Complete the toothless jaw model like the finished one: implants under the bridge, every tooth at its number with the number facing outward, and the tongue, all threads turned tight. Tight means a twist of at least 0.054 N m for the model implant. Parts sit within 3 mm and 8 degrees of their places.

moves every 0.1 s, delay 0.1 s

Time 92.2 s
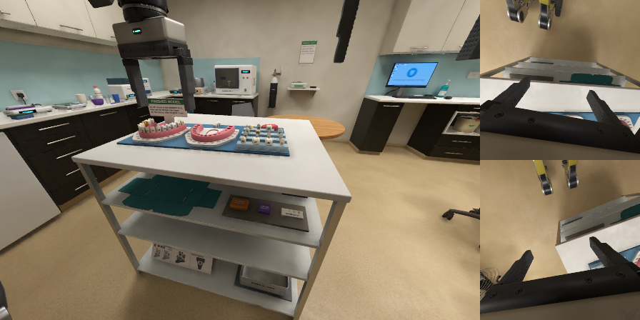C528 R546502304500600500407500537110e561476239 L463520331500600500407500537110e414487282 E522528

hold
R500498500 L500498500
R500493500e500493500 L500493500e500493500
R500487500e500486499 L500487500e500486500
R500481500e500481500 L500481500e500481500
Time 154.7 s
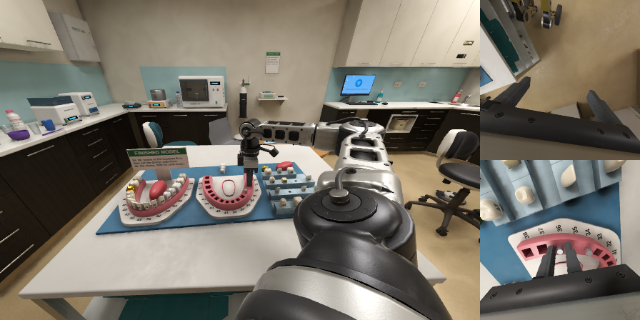C528 R509600376500600500502500400020e569540336 L390519205500600500448500415110e430487150 E442528

R500500500500448500500
R500500500500443500500
R500500500500441500500
R500500500500441500500
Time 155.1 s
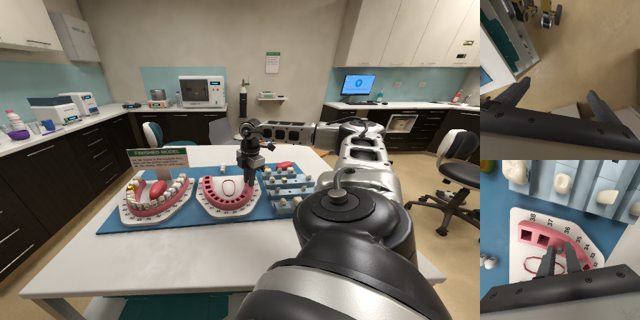C528 R509600376500600500573500432020e569540336 L390519205500600500448500415110e430487150 E442528

R500500500500442500500
R500500500500442500500
R500500500500442500500
R500500500500442500500
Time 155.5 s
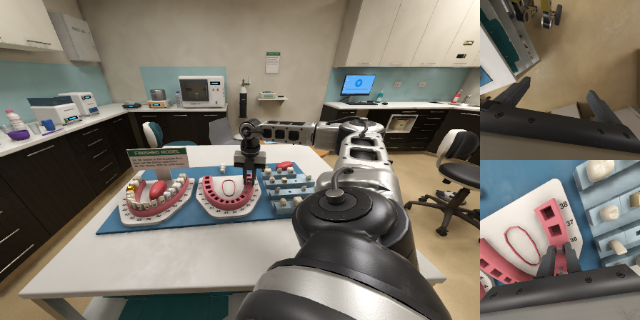C528 R509600376500600500600500502020e568539336 L390519205500600500448500415110e430487150 E442528

R500500500500441500500
R500500500500441500500
R500500500500442500500
R500500500500442500500e501502501
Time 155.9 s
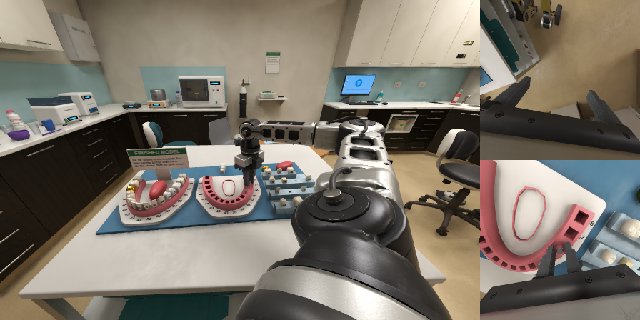C528 R509600376500600500562500578020e568539336 L390519205500600500448500415110e430487150 E442528

R500500500500442500500
R500499500500441501500
R500500500500441500500
R500500500500442500500
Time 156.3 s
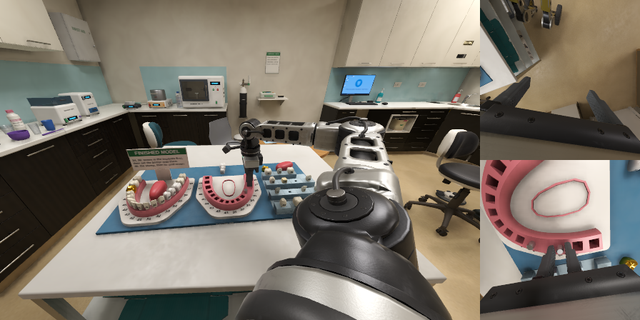C528 R509600376500600500479500598020e569539336 L390519205500600500448500415110e430487150 E442528

R500500500500442500500
R500500500500442500500
R500500500500442500500
R500500500500442500500
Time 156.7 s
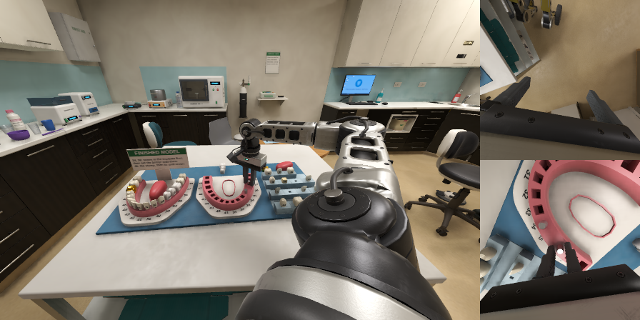C528 R509600376500600500412500547020e569539336 L390519205500600500448500415110e430487150 E442528

R500500500500442500500e500503501
R500500500500441500500
R500500500500454500489
R500500500500478500500
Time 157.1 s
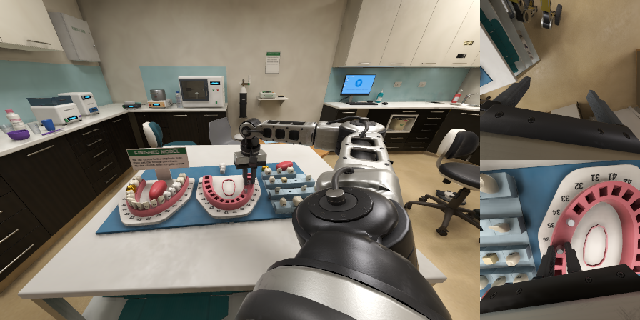C528 R509599376500600500411500454019e569539336 L390518205500600500448500415110e430486150 E442528

hold
hold
hold
hold
R500500500500524500500
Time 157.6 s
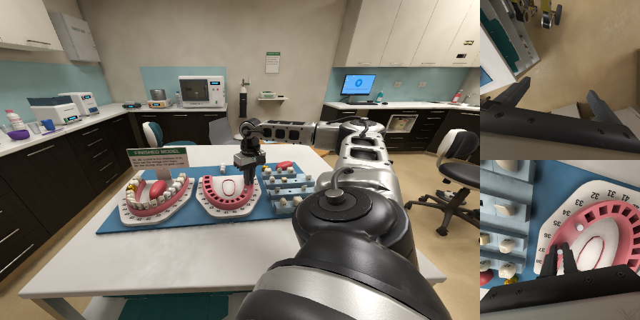C528 R509599376500600500417500445012e569539336 L390518205500600500448500415110e430486150 E442528

R500500500500547500500
R500500500500555500500
R500500500500556500500
R500500500500557500500
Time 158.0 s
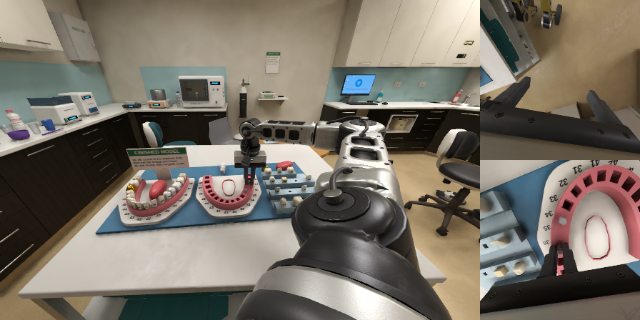C528 R509599376500600500400500507012e569539336 L390518205500600500448500415110e430486150 E442528

R500500500500557500500
R500500500500556500500
R500500500500556500500
R501500500500557500500
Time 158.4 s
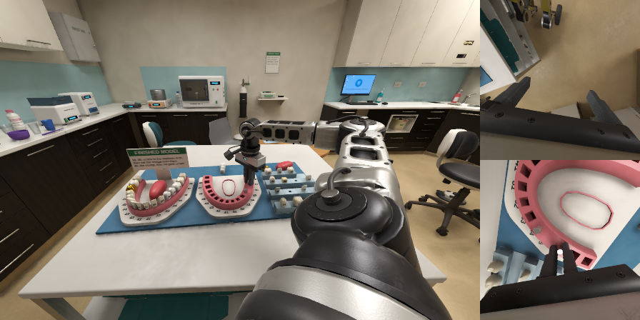C528 R508600376500600500440500580012e568539336 L390518205500600500448500415110e430486150 E442528

R501500500500557500500
R501500500500556500500e501503501
R500500500500556500500
R500500500500557500500
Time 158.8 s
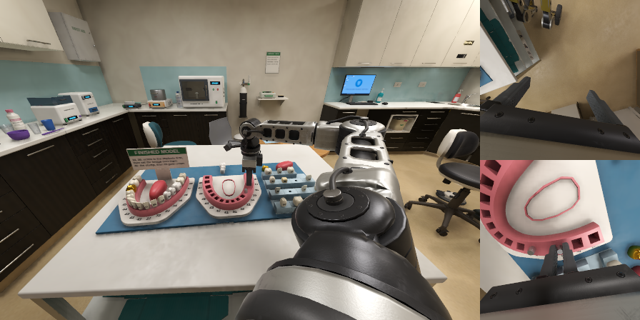C528 R509599376500600500520500598012e569539336 L390518205500600500448500415110e430486150 E442528

R501500500500557500500
R501500500500556500500
R500500500500556500500
R500500500500557500500
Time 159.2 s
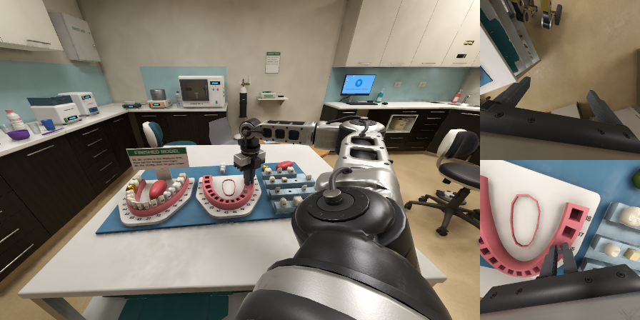C528 R509600376500600500587500550012e569539336 L390518205500600500448500415110e430486150 E442528

R500500500500557500500
R500500500500556500500
R500500500500557500500
R500500500500557500500
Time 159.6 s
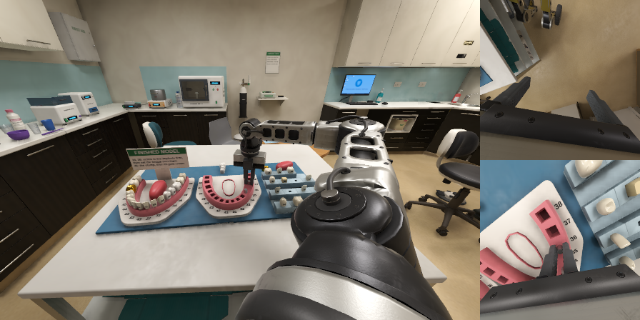C528 R509600376500600500595500467012e568539336 L390518205500600500448500415110e430486150 E442528

R500500500500555500500
R500500500500550500500
R500500500500543500500e501503500 Le500499500
R500500500500536500500
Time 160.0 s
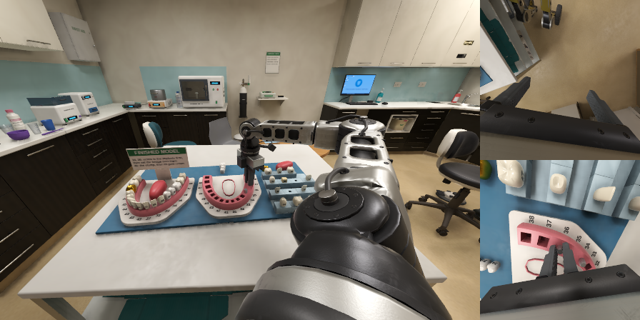C528 R509600376500600500544500410012e568538336 L390518205500600500448500415110e430486150 E442528

R500500500500532500500
R500500500500528500500
R500500500500523500500
R500500500500514500500
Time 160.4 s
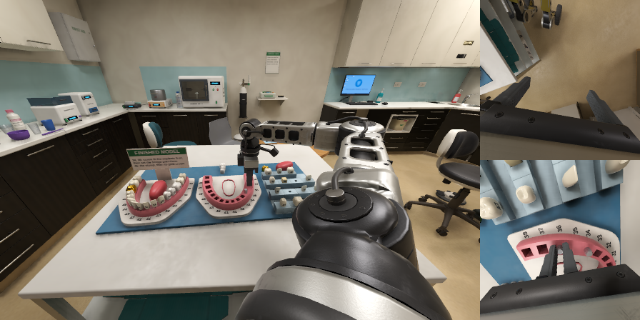C528 R509600376500600500497500400012e568539336 L390518205500600500448500415110e430486150 E442528

hold
hold
R500500500500500500510
hold
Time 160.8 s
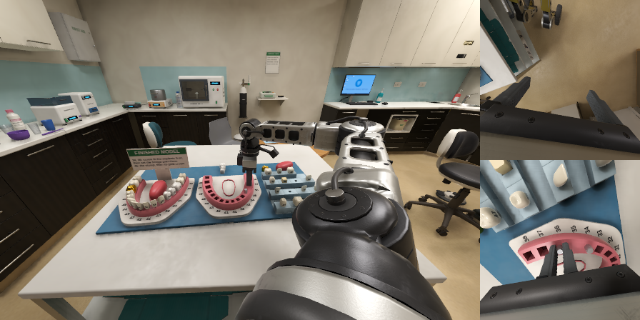C528 R509600376500600500492500400012e568539336 L390518205500600500448500415110e430486150 E442528

hold
hold
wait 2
R500493500
R500486500
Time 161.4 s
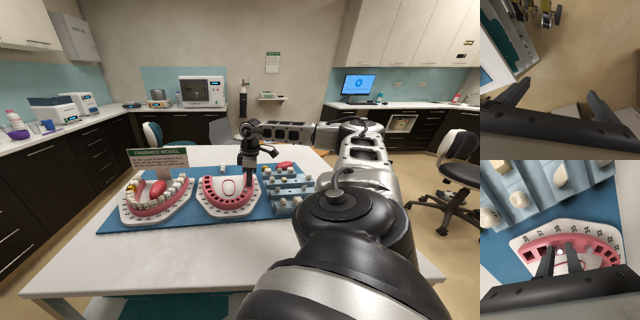C528 R509600376500600500492500400022e568539336 L390518205500600500448500415110e430486150 E442528

R503481500
R508481499500499500510
R524488498500498500500
R541496498500496500500e527489478
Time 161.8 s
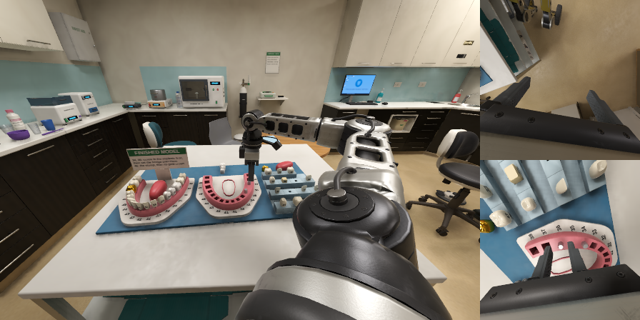C528 R514592375500600500494500400032e572537333 L390518205500600500448500415110e430486150 E442528

R556499497501495500500e533487469
R564500496501495500500e534485463
R568500495500495500500e531487461
R567500496500494500500e526489462
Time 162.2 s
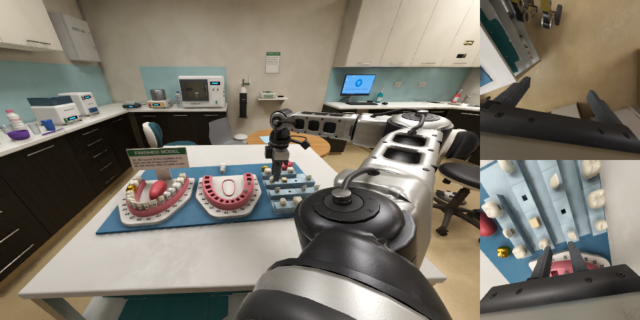C528 R540592374500600501501501400032e586531318 L390519205500600500448500415110e430486150 E442528

R567500496501494500500e521493465
R565500496501494500500e517495468
R554500496500495500500e512499476
R540500498500497499500
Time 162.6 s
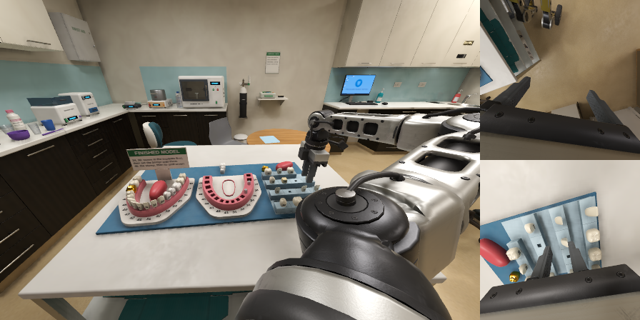C528 R565592373499600502509502400032e593529307 L390519205500600500448500415110e430487150 E442528

R522502499500498499500
R508505500
R501506500
R500505500
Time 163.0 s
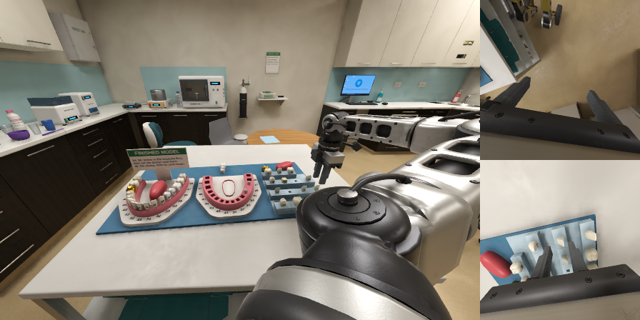C528 R574593372500600502511502401032e595530303 L390519205500600500448500415110e430486150 E442528

R500503500
hold
hold
R500504500e500496501 Le499495498
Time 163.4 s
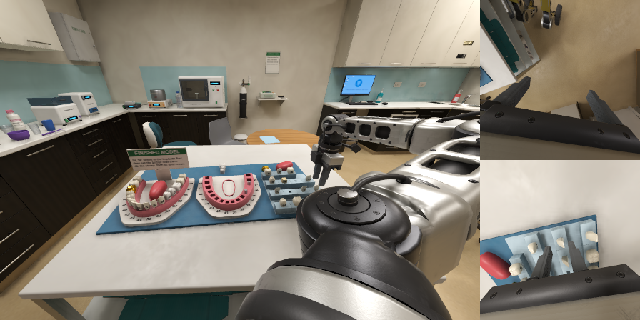C528 R574594372500600502511502401032e595530303 L390519205500600500448500415110e430486150 E442528

R499508500
R499516500
R500522500
R500518500
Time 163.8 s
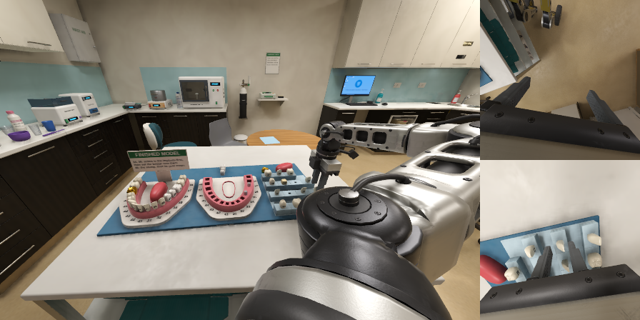C528 R573602372500600502511502401032e595531304 L390520205500600500448500415110e430487149 E442528

R500510500
R500504500
hold
hold
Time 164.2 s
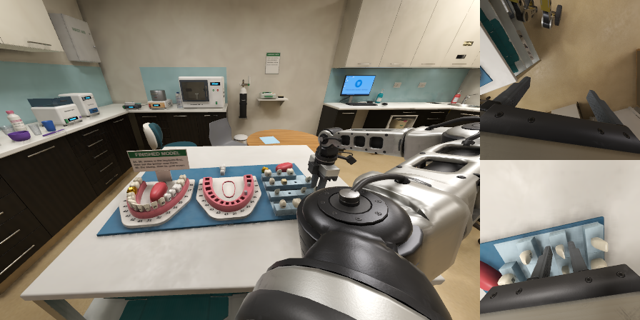C528 R573605372500600502511502401032e595532305 L390520205500600500448500415110e430487149 E442528

R500500500500500500468
hold
hold
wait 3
R500494500
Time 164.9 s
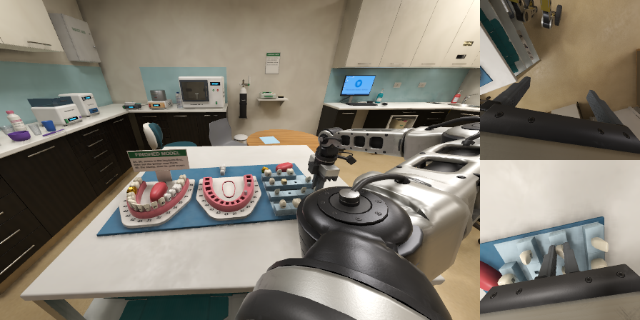C528 R573605372500600502511502401015e595532305 L390520205500600500448500415110e430487149 E442528

R500486500
R499471500e501496496
R495460499e501493495
R482464495500499500500e500493497
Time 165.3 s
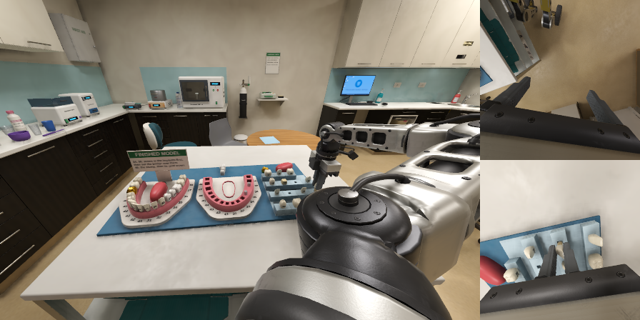C528 R573596372500600502511502401015e595530303 L390520205500600500448500415110e430487149 E442528

R469475492500498500500
R455487489500497500500
R444496486500496500500
R439500485499495500500
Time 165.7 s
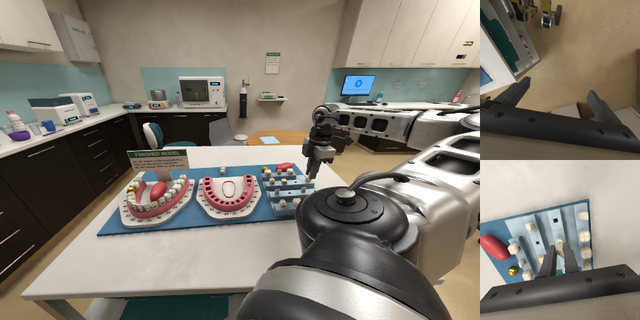C528 R557587368500600503515503401015e593527306 L390520205500600500448500415110e430487149 E442528

R439501485499495501500e488504524
R439501485500496501500e485508528
R439500485500496500500e481509532
R440500485500496500500e475512536
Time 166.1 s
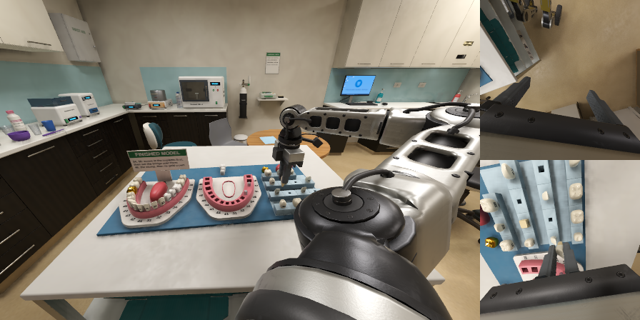C528 R531587361500600502522502402015e586530318 L390520205500600500448500415110e430487149 E442528

R440500485500496501500
R441500485500496501500
R444501486499496500500
R456501489500497500500
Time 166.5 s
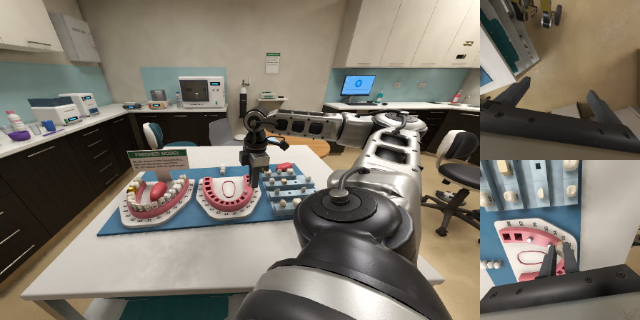C528 R508587355500600502527502404015e576535330 L390520205500600500448500415110e430487149 E442528

R471503493500498500500
R486509496
R495515499
R500514500
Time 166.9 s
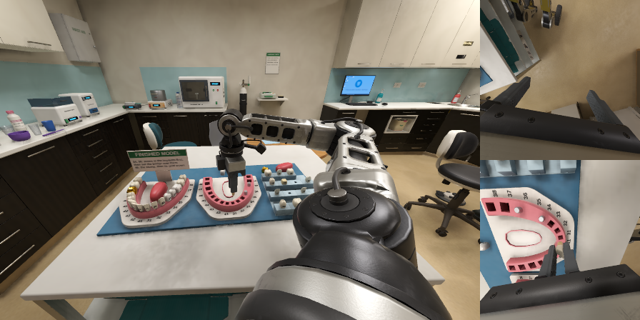C528 R494590352500600502530502405015e564541339 L390520205500600500448500415110e430487149 E442528

R501510500
R500505500
hold
hold
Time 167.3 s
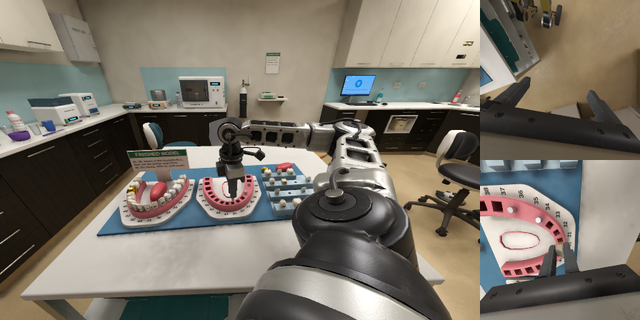C528 R494593352500600502530502405015e565541338 L390520205500600500448500415110e430487149 E442528

hold
R500501500
R500504500
R500510500
R501514500
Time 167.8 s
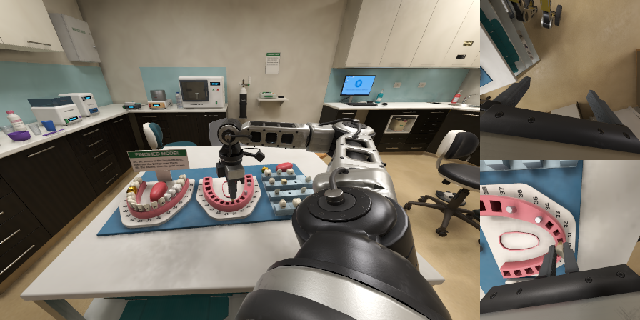C528 R493595352500600502530502405015e565541338 L390520205500600500448500415110e430487149 E442528

R500516500
R500515500
R500511500
R500506500
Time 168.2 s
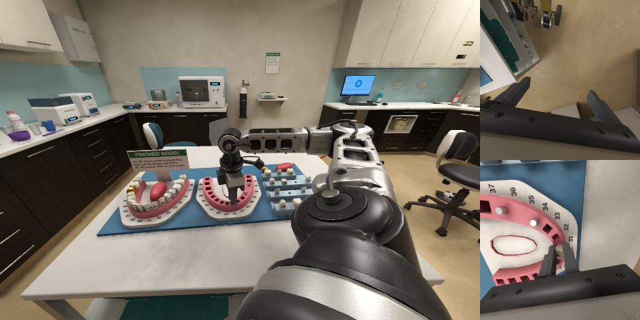C528 R494601352500600502530502405015e565541338 L390520205500600500448500415110e430487149 E442528

hold
hold
R500500500500500500510
R500500500500500500509
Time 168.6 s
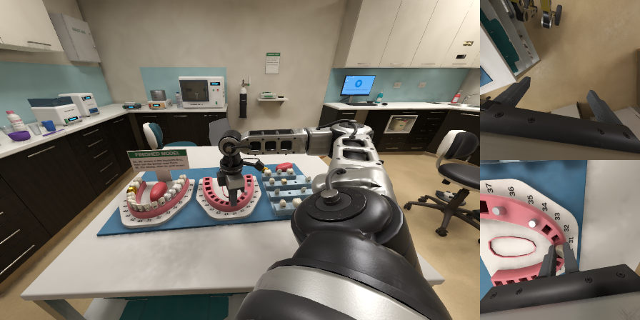C528 R494602352500600502530502405017e565541338 L390520205500600500448500415110e430487149 E442528

hold
hold
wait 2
R500494500
R500486500
